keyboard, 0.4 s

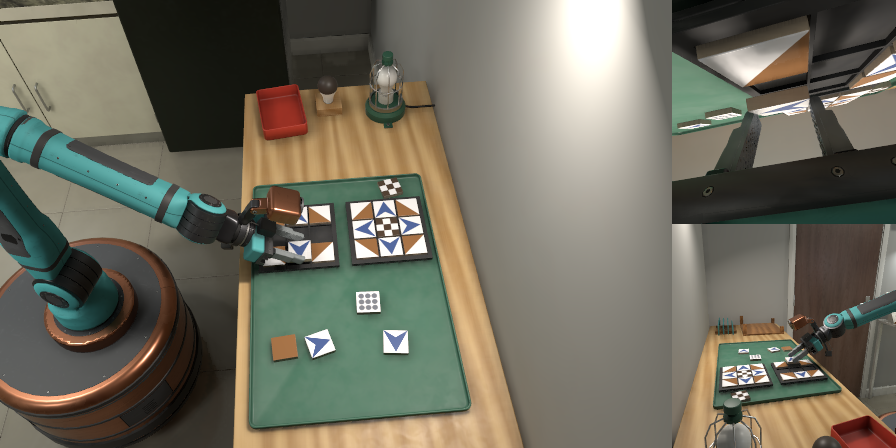R -117 1023 716, 82 57 6, -7 -1 100, 49. Camera 1935, -3 80 61, 100 3 0

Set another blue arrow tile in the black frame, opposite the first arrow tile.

> a1 f2 x6
